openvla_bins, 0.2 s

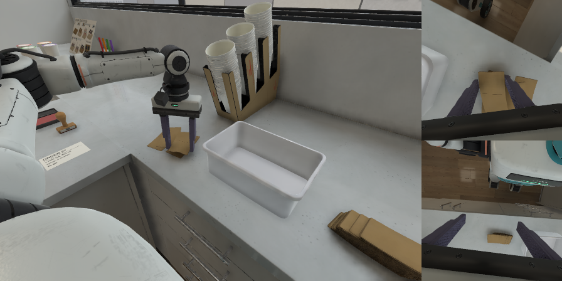R 240 68 0, 0 81 58, -71 -41 57, 128. L -96 16 629, -3 81 58, -99 -10 8, 65. Base. Head 45 36. Camera 413, 0 -81 -58

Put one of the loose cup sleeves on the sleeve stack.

128 128 128 128 128 128 255 129 119 121 128 132 131 124 128 128 128 128 128
